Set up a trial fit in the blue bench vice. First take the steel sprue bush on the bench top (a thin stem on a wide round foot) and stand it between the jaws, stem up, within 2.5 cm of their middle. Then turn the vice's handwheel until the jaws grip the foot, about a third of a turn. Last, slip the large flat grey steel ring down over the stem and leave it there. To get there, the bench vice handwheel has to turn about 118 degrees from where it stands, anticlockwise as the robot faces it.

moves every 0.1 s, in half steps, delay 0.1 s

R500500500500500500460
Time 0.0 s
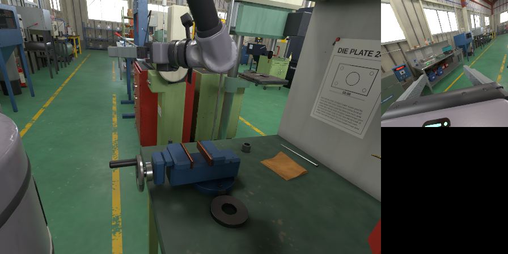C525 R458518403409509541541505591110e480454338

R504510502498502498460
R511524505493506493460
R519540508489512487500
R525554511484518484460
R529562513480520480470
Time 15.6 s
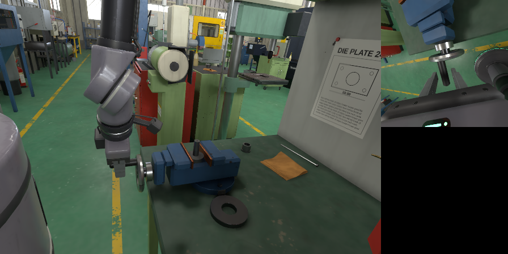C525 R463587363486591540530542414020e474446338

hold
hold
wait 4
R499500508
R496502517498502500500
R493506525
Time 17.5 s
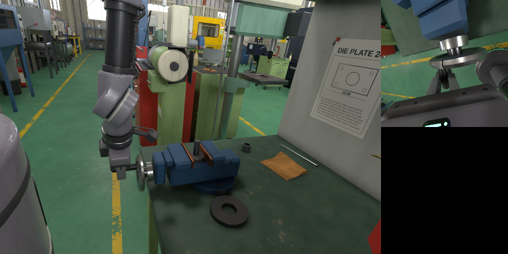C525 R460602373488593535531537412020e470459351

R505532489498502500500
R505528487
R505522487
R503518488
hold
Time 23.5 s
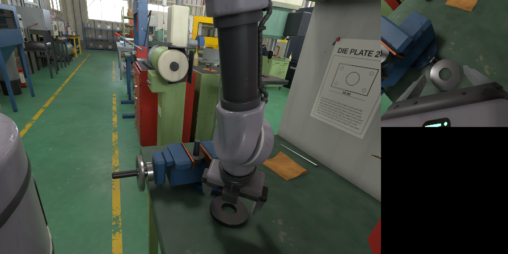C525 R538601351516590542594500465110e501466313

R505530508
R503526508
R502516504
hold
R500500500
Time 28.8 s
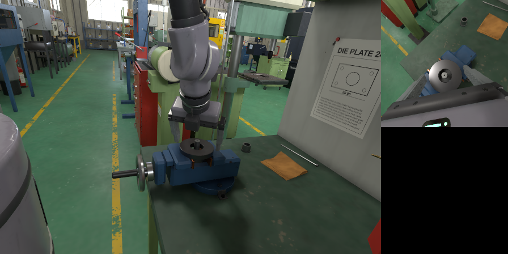C525 R514570379512589544597499474110e477439327

R495436486
R495440486
R497452490
R497468492
R498484496
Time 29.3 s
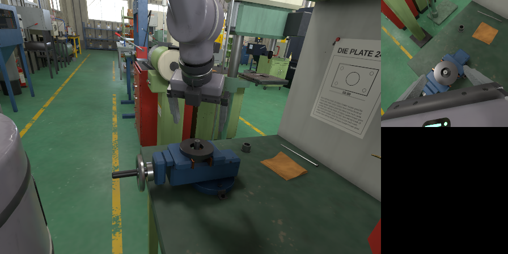C525 R513556376512589544597499475110e470428320

hold
hold
hold
hold
hold
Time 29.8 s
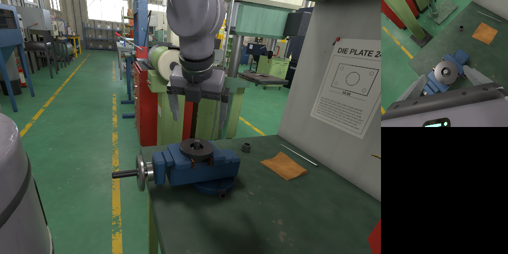C525 R513555376512589544597499475110e469428320

hold
hold
hold
hold
hold
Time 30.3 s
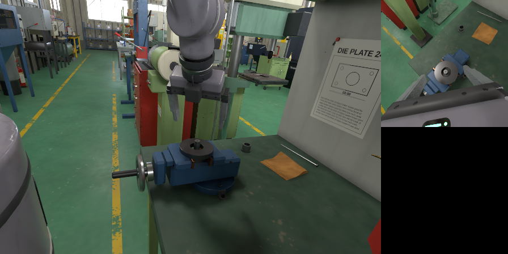C525 R513555376512589543597499475110e469428320

done
